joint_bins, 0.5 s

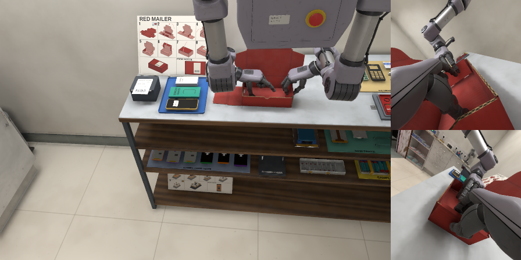R joints -12 -5 98 44 -85 -91, 298 -96 46, 2 20 -98, 6 98 20, 12, tips 13 34 123, 22 61 123, 5 60 121, -12 43 56, -28 40 51. L joints -3 -5 81 62 -87 -102, 309 26 40, -3 -49 -87, 3 87 -49, 57, tips 16 1 123, 25 -97 126, 5 -43 75, -11 -40 66, -27 -38 60. Torso joints 673. Base. Camera -861 133 987, 69 14 -71, 10 -99 -9

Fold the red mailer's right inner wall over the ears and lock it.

129 122 128 114 127 128 0 129 132 124 128 128 128 128 134 135 128 128 128 128 128 128 128 128 128 128 128 128 187 128 128 128 128 128 128 128 128 128 128 128 128 128 128 128 128 128 128 128
